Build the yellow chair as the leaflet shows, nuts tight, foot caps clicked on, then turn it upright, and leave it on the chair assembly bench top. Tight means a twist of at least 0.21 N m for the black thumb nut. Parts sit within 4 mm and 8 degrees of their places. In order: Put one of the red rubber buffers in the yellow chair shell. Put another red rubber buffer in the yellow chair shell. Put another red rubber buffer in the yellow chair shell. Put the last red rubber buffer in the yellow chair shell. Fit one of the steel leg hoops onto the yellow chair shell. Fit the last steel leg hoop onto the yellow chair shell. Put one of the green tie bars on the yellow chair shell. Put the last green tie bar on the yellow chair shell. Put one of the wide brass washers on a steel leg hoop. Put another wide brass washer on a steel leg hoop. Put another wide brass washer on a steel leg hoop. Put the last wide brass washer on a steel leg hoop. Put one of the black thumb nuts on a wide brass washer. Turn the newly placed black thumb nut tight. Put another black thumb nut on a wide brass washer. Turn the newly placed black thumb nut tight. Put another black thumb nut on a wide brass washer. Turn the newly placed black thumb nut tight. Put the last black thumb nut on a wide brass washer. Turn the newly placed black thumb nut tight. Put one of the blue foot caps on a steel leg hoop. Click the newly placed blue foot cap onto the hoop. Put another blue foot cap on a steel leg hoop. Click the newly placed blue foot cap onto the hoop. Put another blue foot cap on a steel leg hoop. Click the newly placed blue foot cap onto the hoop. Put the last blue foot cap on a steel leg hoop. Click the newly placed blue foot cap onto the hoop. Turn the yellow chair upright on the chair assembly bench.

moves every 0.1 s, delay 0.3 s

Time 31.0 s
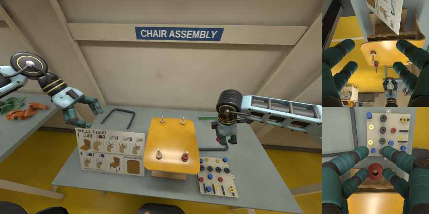C544 R570607314531595499496500400016t519484631i519516631m481518631r481482631e614544266 L430580320544589488525500597055t519536631i519465631m481465631r481536631e374545258

R444492546500481500500
R444500547501481501500m500487496r500513495
R446504546501482501500
R452506541502484501500
R460506534502486501500m500486495r500514495
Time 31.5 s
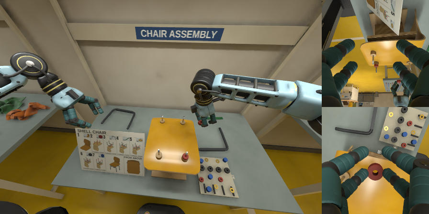C544 R551597329531595505520499402016t519484631i519516631m481518631r481482631e597539282 L430580320544589488525500597055t519536631i519465631m481465631r481536631e375545257

R473504524502490501500
R485502513
L502499498
Rm500485495
Rr500515495
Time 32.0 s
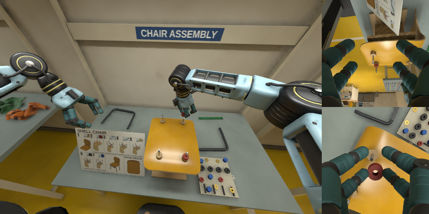C544 R532599346529595511540499408016t519484631i519516631m481518632r481482631e578541292 L430580319544589488525500597055t519536631i519465631m481465631r481536631e375545257

Rm500485494
R502501499m500484494
R508505501
R513510503r500516494
R514511504
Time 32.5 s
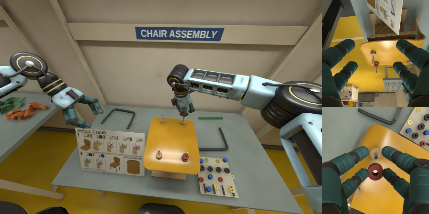C544 R531599347528595513541500409016t519484631i519516631m481518631r481482631e576541292 L430580319544589488525500597055t519536631i519465631m481465631r481536631e375545257

R511510503m500484494
R507508501
R503508499m500483494r500517494
R501508498
R501509498
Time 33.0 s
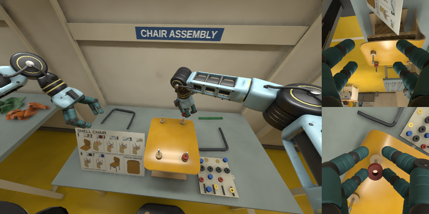C544 R535603348528595513541500409016t519484631i519516631m481518631r481482631e578542292 L430580319544589488525500597055t519536631i519465631m481465631r481536631e375545257

R501514499
R501520499m500483493r500518493
R501527499
R501530499m500482493
R501526499
